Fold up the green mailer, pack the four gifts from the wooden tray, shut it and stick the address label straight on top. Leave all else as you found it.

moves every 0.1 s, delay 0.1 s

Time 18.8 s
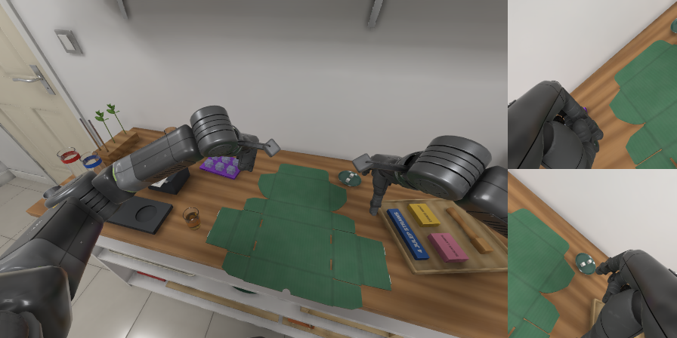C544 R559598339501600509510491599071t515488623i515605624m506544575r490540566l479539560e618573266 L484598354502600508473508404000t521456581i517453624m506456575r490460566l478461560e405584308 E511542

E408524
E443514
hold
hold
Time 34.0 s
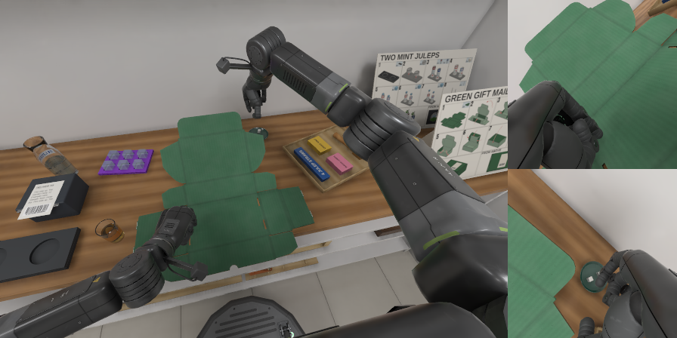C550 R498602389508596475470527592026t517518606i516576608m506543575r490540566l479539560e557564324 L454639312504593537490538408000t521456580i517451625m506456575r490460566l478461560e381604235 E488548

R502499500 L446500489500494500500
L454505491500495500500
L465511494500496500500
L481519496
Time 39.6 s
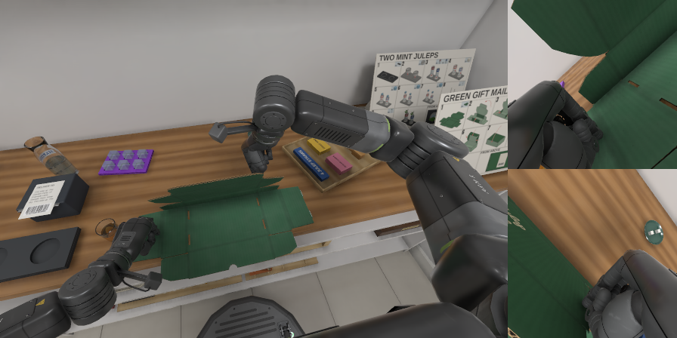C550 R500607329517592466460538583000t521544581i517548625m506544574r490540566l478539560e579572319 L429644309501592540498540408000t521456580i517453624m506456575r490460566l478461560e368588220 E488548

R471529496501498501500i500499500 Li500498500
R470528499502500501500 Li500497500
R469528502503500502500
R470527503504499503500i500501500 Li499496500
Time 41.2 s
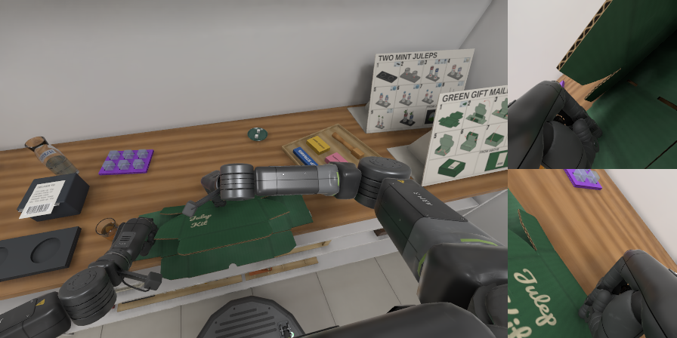C550 R470634330499600501439498579000t521543581i520532616m506544574r490540566l478539560e565591316 L429644309501592539498539408000t521456580i517450625m506456575r490460566l478461560e368588221 E488548

R500518497499500499500i495526510
Li499495501
hold
Li499494501
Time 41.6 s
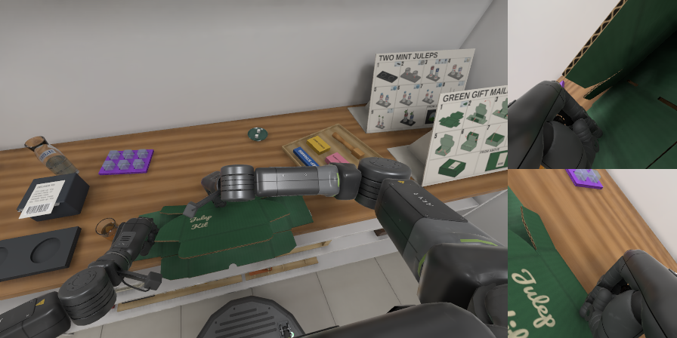C550 R471635330499600501439499579000t521544581i520533615m506544574r490540566l478539560e565591316 L429644309501592539498539408000t521456580i517450625m506456575r490460566l478461560e368588220 E488548

R500515497
hold
Ri495524511
hold
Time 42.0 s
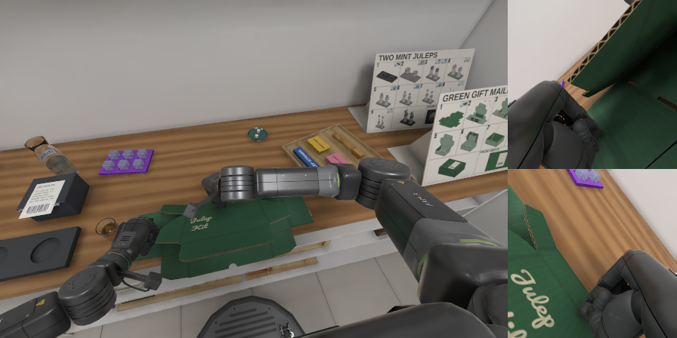C550 R471635330499600500439499579000t521544581i520533615m506544574r490540566l478539560e565591316 L429644309501592539498539408000t521456580i517450625m506456575r490460566l478461560e368588221 E488548

Li499494501
Ri495523511 Li499494501
Li499494501
Ri495522511 Li499494501
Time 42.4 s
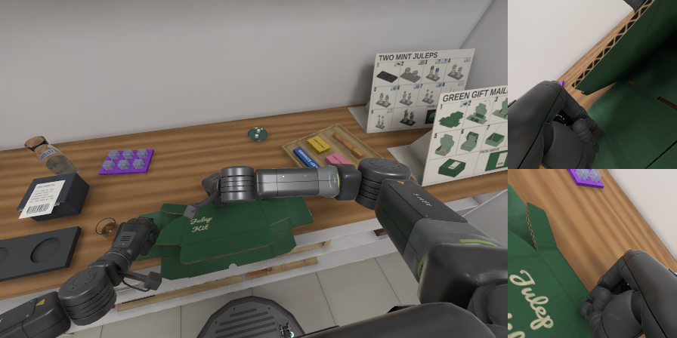C550 R471636330499600500439499579000t521544581i520533615m506544574r490540566l478539560e565591316 L429644309501592539498539408000t521456580i517450625m506456575r490460566l478461560e368588221 E488548

Li499494501
Li499494501
hold
hold
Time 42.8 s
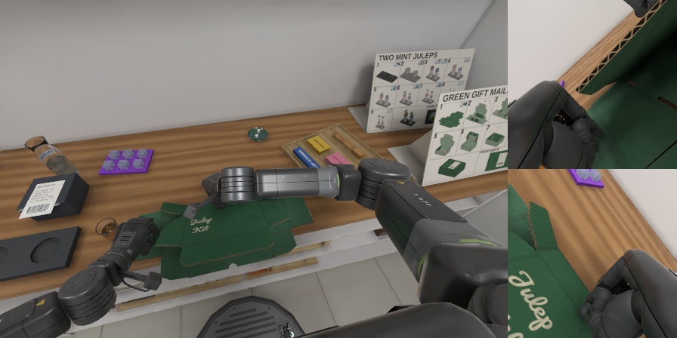C550 R471636329499600500439499579000t521544581i520533615m506544574r490540566l478539560e565591316 L429644309501592539498539408000t521456580i517450625m506456575r490460566l478461560e368588221 E488548

hold
hold
hold
hold
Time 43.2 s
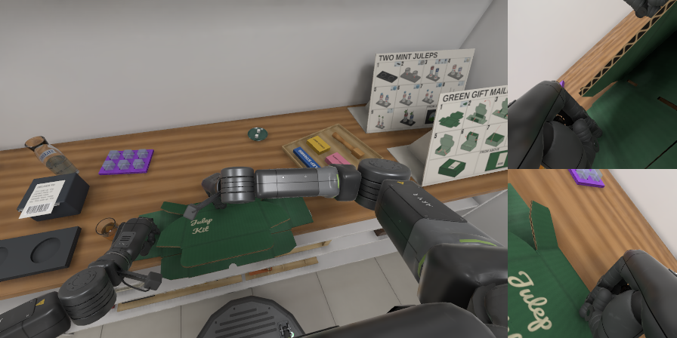C550 R471636329500600500439500579000t521544581i520533615m506544574r490540566l478539560e565592316 L429644309501592539498539408000t521456580i517450625m506456575r490460566l478461560e368588221 E488548

Li499493501
hold
hold
hold
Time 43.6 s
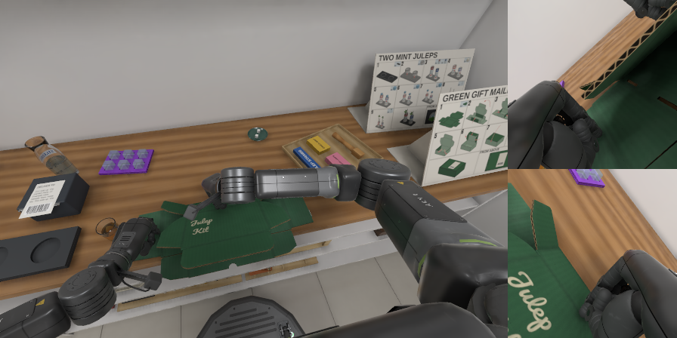C550 R471636329500600500439500579000t521544581i520533615m506544574r490540566l478539560e565592316 L429644309501592539498539408000t521456580i517449625m506456575r490460566l478461560e368588221 E488548

hold
hold
hold
hold
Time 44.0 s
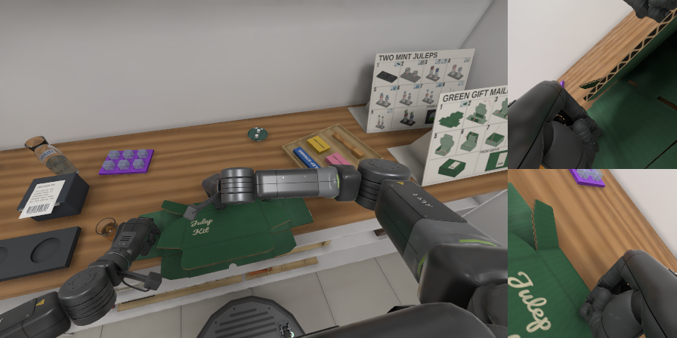C550 R471636329500600500439500579000t521544581i520533615m506544574r490540566l478539560e565592316 L429644309501592539498539408000t521456580i517449625m506456575r490460566l478461560e368588221 E488548

hold
hold
hold
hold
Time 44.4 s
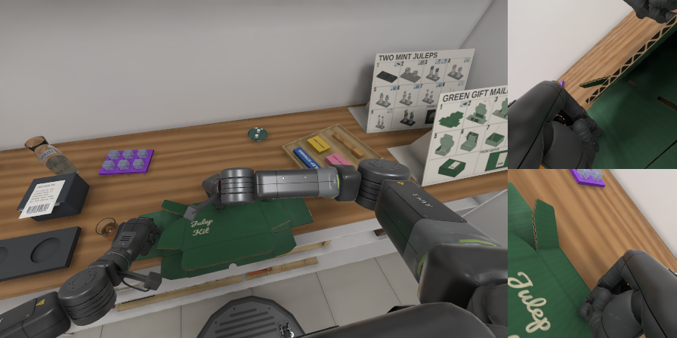C550 R471636329500600500439500579000t521544581i520533615m506544574r490540566l478539560e565592316 L429644309501592539498539408000t521456580i517449625m506456575r490460566l478461560e368588221 E488548

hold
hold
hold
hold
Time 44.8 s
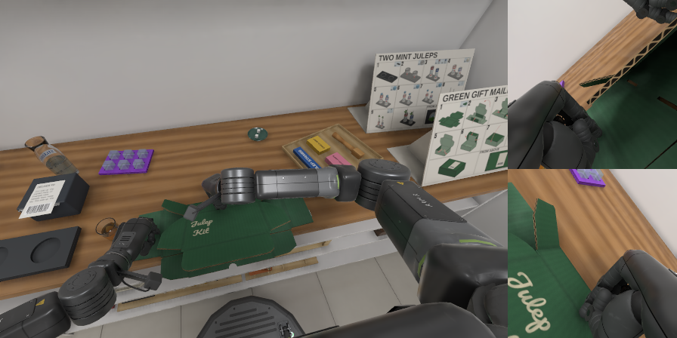C550 R471637329500600500439500579000t521544581i520533615m506544574r490540566l478539560e565592316 L429644309501592539498539408000t521456580i517449625m506456575r490460566l478461560e368588221 E488548

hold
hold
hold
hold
